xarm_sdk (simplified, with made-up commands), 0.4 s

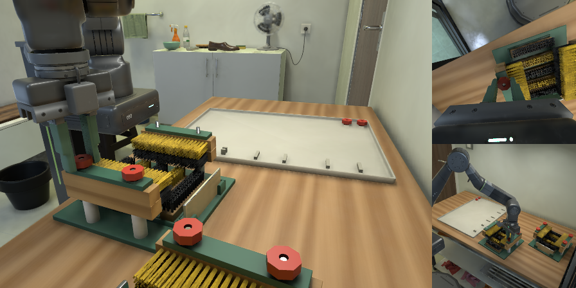R 378 -488 117, 0 0 -100, 31 95 0, 27. Base. Camera 693 -799 301, -30 88 -38, 95 32 -1
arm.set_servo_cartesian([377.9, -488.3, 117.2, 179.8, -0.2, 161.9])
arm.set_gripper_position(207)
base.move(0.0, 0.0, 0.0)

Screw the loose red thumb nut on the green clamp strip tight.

arm.set_servo_cartesian([378.2, -489.4, 117.4, 180.0, 0.2, 160.2])
arm.set_gripper_position(291)
base.move(0.0, -0.1, 0.0)
